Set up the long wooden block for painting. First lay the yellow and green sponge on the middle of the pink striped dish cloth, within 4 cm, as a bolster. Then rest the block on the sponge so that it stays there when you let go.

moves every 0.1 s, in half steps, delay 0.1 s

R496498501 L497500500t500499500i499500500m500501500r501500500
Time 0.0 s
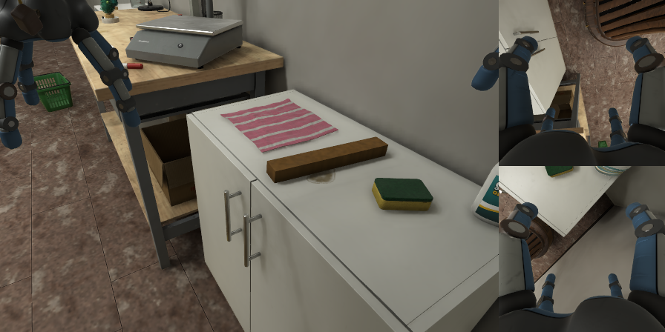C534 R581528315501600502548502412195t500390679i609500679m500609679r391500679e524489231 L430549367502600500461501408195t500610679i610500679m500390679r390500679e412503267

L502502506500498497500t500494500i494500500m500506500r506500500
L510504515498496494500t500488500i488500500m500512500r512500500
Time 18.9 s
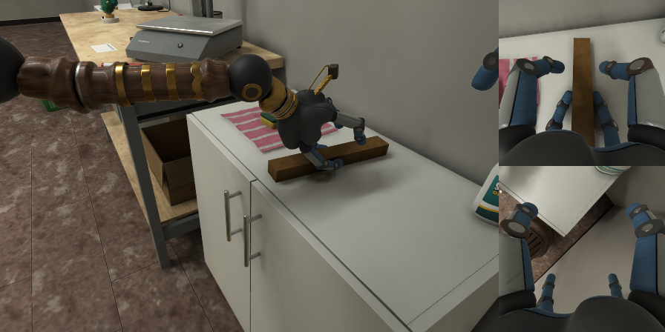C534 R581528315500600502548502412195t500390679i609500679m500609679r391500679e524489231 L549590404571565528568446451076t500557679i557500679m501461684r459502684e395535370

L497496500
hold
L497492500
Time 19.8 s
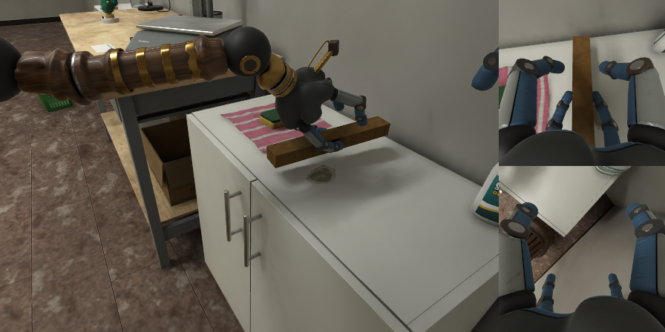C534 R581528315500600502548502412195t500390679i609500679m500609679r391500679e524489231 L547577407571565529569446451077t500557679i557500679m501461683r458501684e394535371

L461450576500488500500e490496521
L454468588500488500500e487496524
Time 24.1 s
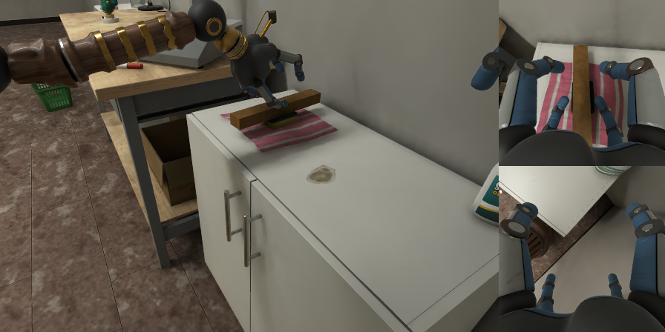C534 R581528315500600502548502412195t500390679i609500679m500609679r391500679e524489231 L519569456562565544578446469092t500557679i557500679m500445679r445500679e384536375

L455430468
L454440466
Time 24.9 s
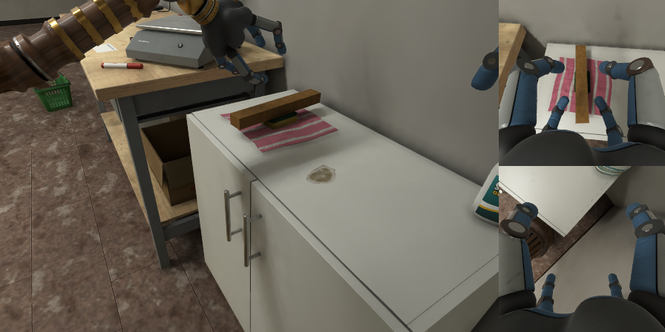C534 R581528315500600502548502412195t500390679i609500679m500609679r391500679e524489231 L506553446562565544578446469092t500557679i557500679m500445679r445500679e378540362

hold
hold
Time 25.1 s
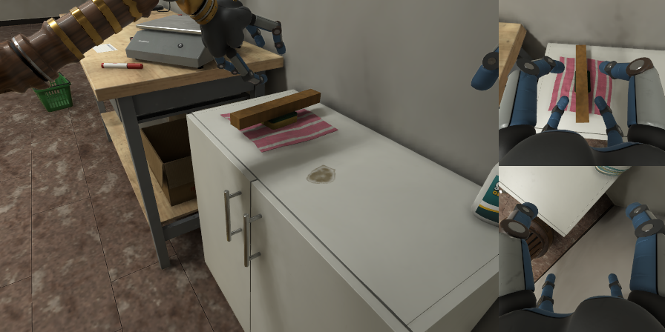C534 R581528315500600502548502412195t500390679i609500679m500609679r391500679e524489231 L506553446562565544578446469092t500557679i557500679m500445679r445500679e378540361

hold
hold
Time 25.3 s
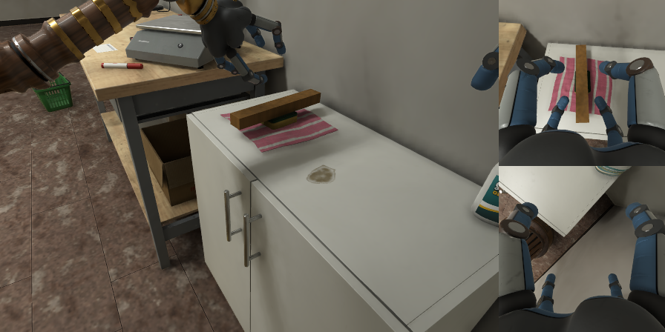C534 R581528315500600502548502412195t500390679i609500679m500609679r391500679e524489231 L506553446562565544578446469092t500557679i557500679m500445679r445500679e378540361

hold
hold
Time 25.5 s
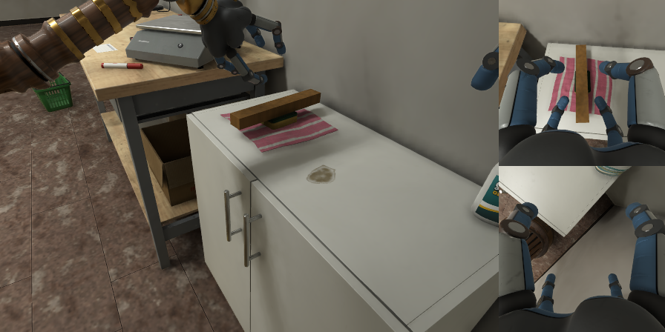C534 R581528315500600502548502412195t500390679i609500679m500609679r391500679e524489231 L506553446562565544578446469092t500557679i557500679m500445679r445500679e378540361

hold
hold
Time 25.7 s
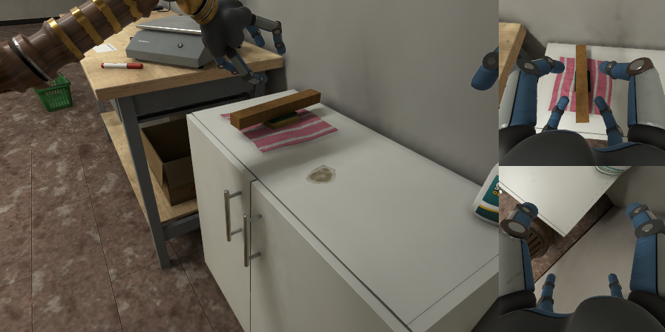C534 R581528315500600502548502412195t500390679i609500679m500609679r391500679e524489231 L506553446562565544578446469092t500557679i557500679m500445679r445500679e378540361

done
